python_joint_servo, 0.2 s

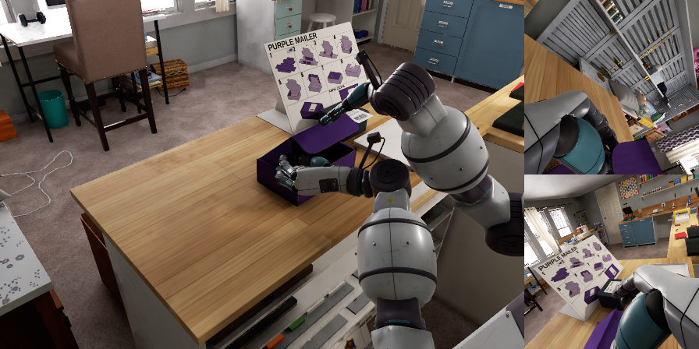R joints 36 7 -31 128 -38 -110 103, 648 -116 216, 73 12 -67, 18 -98 2, 119, tips 21 -14 152, 30 129 154, 6 130 155. L joints 27 12 -44 113 -53 -79 155, 679 33 114, 96 -25 -16, -22 -96 16, 0, tips 21 -47 153, 29 -65 154, 6 -69 155. Torso joints 531. Base. Camera 105 647 652, 61 -56 -57, -68 -74 0
right.servo_j([0.632, 0.120, -0.543, 2.234, -0.668, -1.924, 1.806])
right.gripper.move(0.119)
right.move_thumb(0.021, -0.014, 0.152)
right.move_index(0.030, 0.129, 0.154)
right.move_middle(0.006, 0.130, 0.155)
left.servo_j([0.469, 0.206, -0.760, 1.980, -0.929, -1.387, 2.706])
left.gripper.move(0.000)
left.move_thumb(0.021, -0.047, 0.153)
left.move_index(0.029, -0.065, 0.154)
left.move_middle(0.006, -0.069, 0.155)
torso.move(0.531)
base.move(0.000, 0.000, 0.000)

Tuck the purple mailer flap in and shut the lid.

right.servo_j([0.597, 0.129, -0.534, 2.218, -0.661, -1.888, 1.825])
right.move_thumb(0.021, -0.014, 0.153)
right.move_middle(0.006, 0.129, 0.155)
left.servo_j([0.469, 0.206, -0.759, 1.982, -0.923, -1.385, 2.706])
left.move_thumb(0.025, -0.071, 0.144)
left.move_index(0.029, -0.055, 0.150)
left.move_middle(0.007, -0.057, 0.149)
